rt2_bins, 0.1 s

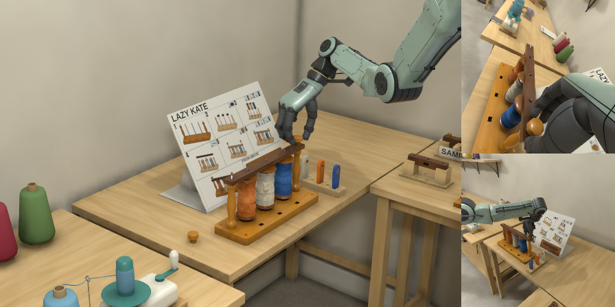R 644 -42 196, 0 0 -100, 16 99 0, 34, tips 19 30 149, 31 82 150, 8 83 150, -13 48 79. Base. Camera -879 1332 1013, 74 -55 -39, -59 -80 1

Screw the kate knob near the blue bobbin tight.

0 128 128 128 128 128 152 181 128 128 128 128 128 128 128 128 128 128 128 128 128 128 128
